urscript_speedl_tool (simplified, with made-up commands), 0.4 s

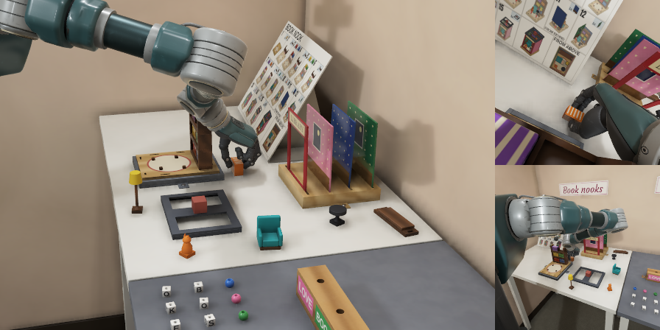R -17 635 1474, -7 98 20, 97 1 25, 22, tips 15 28 125, 24 66 125, 6 65 125, -10 40 66, -22 40 59. Base. Camera 1462, 0 40 92, 100 -1 0

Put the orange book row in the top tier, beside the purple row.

speedl(in_tool([0.000, 0.000, 0.000, 0.00, 0.00, 0.00]), a=5)
rq_move(242)
set_thumb([0.000, 0.005, 0.000])
set_index([0.000, -0.009, 0.000])
set_middle([0.000, -0.003, -0.001])
set_ring([0.000, 0.000, 0.000])
set_little([0.000, 0.000, 0.000])
set_base([0.000, 0.000, 0.000])
